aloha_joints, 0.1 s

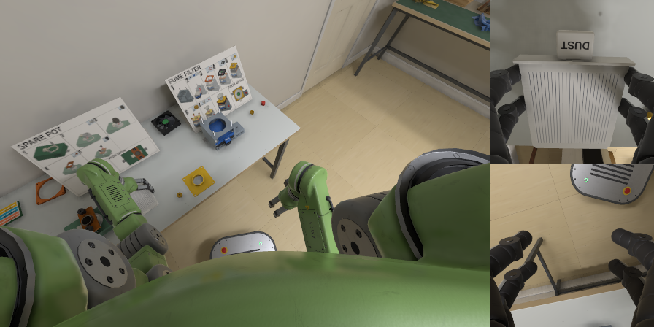R joints -3 -60 47 124 123 144 21, 232 -189 179, 0 0 -100, -26 97 0, 79, tips 18 -48 147, 18 47 146, -18 48 147, -18 -48 147. L joints 35 -18 57 53 144 112 -131, 402 419 65, 1 0 -100, 50 -87 0, 96, tips 18 57 148, 18 -55 147, -18 -55 147, -18 57 147. Torso joints 804. Base. Camera 93 -10 850, 44 -7 -89, -17 -99 0
[0.605, -0.314, 1.000, 0.918, 2.509, 1.953, -2.292, 0.76, 0.018, 0.057, 0.148, 0.018, -0.055, 0.147, -0.018, -0.055, 0.147, -0.018, 0.057, 0.147, -0.048, -1.045, 0.824, 2.164, 2.145, 2.518, 0.362, 0.63, 0.018, -0.048, 0.147, 0.018, 0.047, 0.146, -0.018, 0.048, 0.147, -0.018, -0.048, 0.147, 0.804, 0.000, 0.000, 0.000]

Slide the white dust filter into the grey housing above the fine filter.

[0.580, -0.322, 0.997, 0.936, 2.504, 1.962, -2.211, 0.64, 0.018, 0.022, 0.145, 0.018, -0.001, 0.136, -0.018, -0.001, 0.136, -0.018, 0.000, 0.135, -0.047, -1.045, 0.823, 2.164, 2.146, 2.517, 0.361, 0.63, 0.018, -0.048, 0.147, 0.018, 0.048, 0.146, -0.018, 0.048, 0.147, -0.018, -0.048, 0.147, 0.804, 0.000, 0.000, 0.000]
